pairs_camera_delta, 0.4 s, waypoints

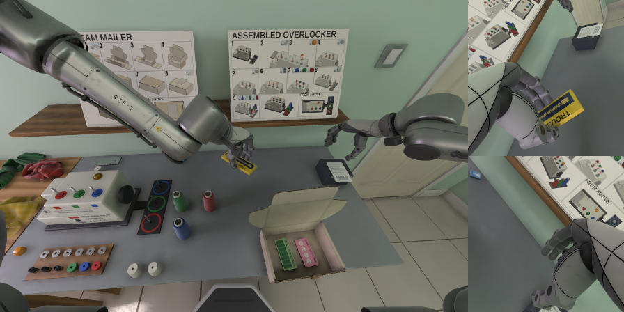R 361 -22 570, -4 65 76, -47 -68 56, 60, tips 12 13 134, 25 89 135, 7 89 136, -11 90 131. L 20 15 532, -1 69 72, -65 55 -53, 35, tips 14 -25 134, 25 -76 135, 7 -76 135, -11 -74 131. Base. Head 0 46. Camera 1449, 0 -69 -72

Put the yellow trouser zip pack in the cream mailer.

R: position x=+0 y=+0 z=+0 rotation rx=+0.1 ry=-0.1 rz=+0.0 grip=+1 thumb thumb_x=+0 thumb_y=+0 thumb_z=+0 index index_x=+0 index_y=+0 index_z=+0 middle middle_x=+0 middle_y=+0 middle_z=+0 ring ring_x=+0 ring_y=+0 ring_z=+0 | L: position x=+114 y=+41 z=-99 rotation rx=+0.1 ry=+11.8 rz=+11.6 grip=-15 thumb thumb_x=+1 thumb_y=-15 thumb_z=-3 index index_x=-1 index_y=+8 index_z=-2 middle middle_x=+0 middle_y=+5 middle_z=-1 ring ring_x=+0 ring_y=+1 ring_z=-1 | base forward=+0 left=+0 turn_left=+0.0
